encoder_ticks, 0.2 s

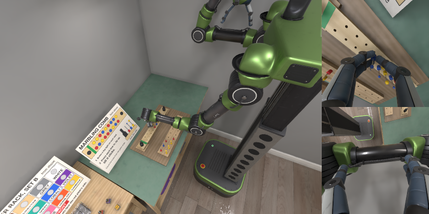R joints 0 78 130 0 112 0, 260 -219 1526, 0 0 -100, 100 0 0, 126, tips 0 -75 146, 12 74 147, -12 74 147. L joints 12 18 74 34 -72 118, 617 280 875, -1 0 -100, 72 -70 -1, 1, tips 0 9 145, 12 -9 147, -12 -9 147. Torso joints 726. Base. Camera 77 759 1898, 42 -50 -76, -83 -55 -9
2044,2941,3526,2046,3318,2051,126,0,-75,146,12,74,147,-12,74,147,2190,2254,2895,2438,1234,3394,1,0,9,145,12,-9,147,-12,-9,147,726,0,0,2048

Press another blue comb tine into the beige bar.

2044,2941,3526,2046,3319,2051,126,0,-75,146,12,74,147,-12,74,147,2190,2252,2874,2444,1257,3377,0,0,4,143,12,-4,145,-12,-4,145,726,0,0,2048
